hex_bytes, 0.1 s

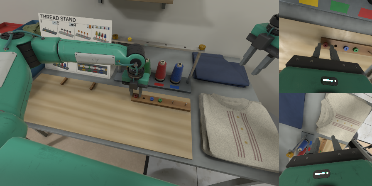R 381 283 357, 0 100 0, 29 0 -96, 42. L -12 489 406, -1 100 0, 98 1 -21, 30. Base. Head 15 50. Camera 538, 1 77 64, 100 -1 0

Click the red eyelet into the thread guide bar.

8008008008008008009E2802801830800800800B95800800800800800
